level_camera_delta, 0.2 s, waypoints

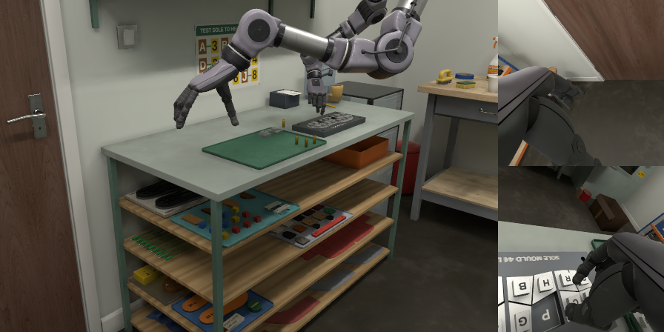R 308 458 1915, 1 100 0, 8 0 -100, 14, tips 15 26 125, 22 67 126, 5 44 74, -11 40 66, -27 38 59. L -87 256 965, 0 100 0, 100 0 5, 96, tips 15 12 123, 26 -105 124, 5 -106 125, -16 -106 122, -40 -102 103. Base. Camera 1389, 0 35 94, 100 -1 0

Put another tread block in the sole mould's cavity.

R452501474500523501499t500500500i500500500m500499500r500500500l500500500 L500500500t500500500
